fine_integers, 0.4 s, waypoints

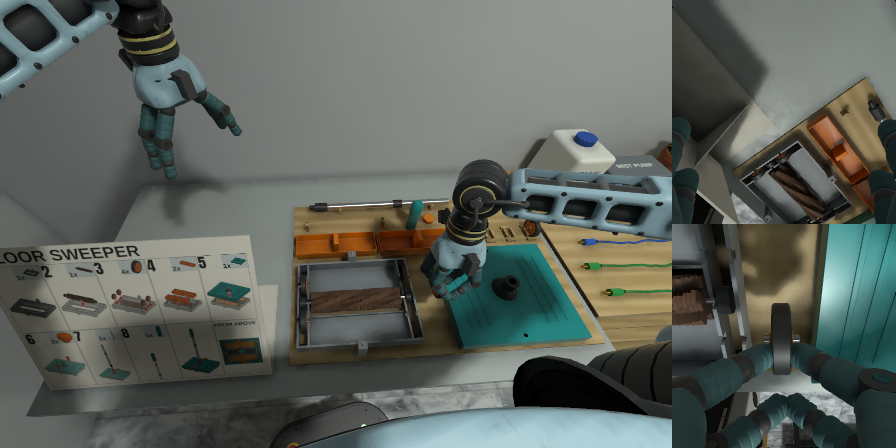R 298 -288 120, -24 4 -97, -19 -98 0, 6, tips 19 -12 130, 19 10 130, -19 7 129, -19 -3 129. L 558 98 340, 0 0 -100, 64 -77 0, 112, tips 19 66 131, 19 -66 131, -19 -66 131, -19 66 131. Base. Camera 126 -21 623, 59 -16 -79, -26 -97 0
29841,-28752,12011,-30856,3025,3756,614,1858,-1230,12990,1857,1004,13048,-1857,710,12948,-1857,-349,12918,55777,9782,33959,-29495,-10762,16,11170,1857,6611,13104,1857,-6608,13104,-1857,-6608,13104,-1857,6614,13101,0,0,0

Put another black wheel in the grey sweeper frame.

27581,-23074,10301,-30607,2951,4573,0,1858,102,12407,1857,-1142,11909,-1857,-1096,11963,-1857,1415,11867,55806,9825,33988,-29532,-10664,36,11170,1857,6611,13104,1857,-6608,13104,-1857,-6608,13104,-1857,6614,13101,42,9,5
